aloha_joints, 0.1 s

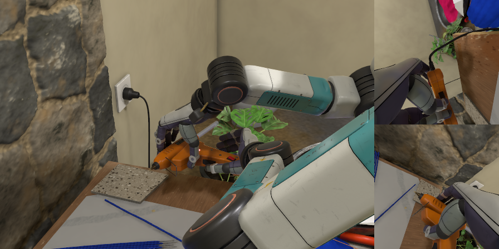R joints 35 22 -28 107 3 -79 50, 608 -151 108, 2 9 -100, 96 -28 0, 62, tips 15 9 123, 21 85 123, 4 86 123, -12 86 120, -28 88 104. L joints 68 17 -101 98 -25 -37 4, 517 -174 100, 88 -20 -44, 26 96 8, 46, tips 15 -15 122, 20 -77 123, 4 -75 124, -12 -69 120, -27 -70 107. Torso joints 83. Camera 280 664 689, 30 -81 -50, -94 -33 -3
[1.188, 0.292, -1.765, 1.715, -0.438, -0.650, 0.076, 0.50, 0.015, -0.015, 0.122, 0.020, -0.077, 0.123, 0.004, -0.075, 0.124, -0.012, -0.069, 0.120, -0.027, -0.070, 0.107, 0.612, 0.384, -0.484, 1.865, 0.044, -1.380, 0.864, 0.66, 0.015, 0.009, 0.123, 0.021, 0.085, 0.123, 0.004, 0.086, 0.123, -0.012, 0.086, 0.120, -0.028, 0.088, 0.104, 0.083]

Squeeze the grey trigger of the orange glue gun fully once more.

[1.188, 0.301, -1.762, 1.717, -0.441, -0.638, 0.078, 0.36, 0.015, -0.023, 0.121, 0.020, -0.074, 0.123, 0.004, -0.073, 0.123, -0.012, -0.071, 0.120, -0.027, -0.073, 0.107, 0.614, 0.384, -0.485, 1.866, 0.047, -1.386, 0.861, 0.50, 0.016, 0.043, 0.114, 0.021, 0.065, 0.122, 0.004, 0.073, 0.121, -0.013, 0.082, 0.120, -0.028, 0.088, 0.104, 0.083]
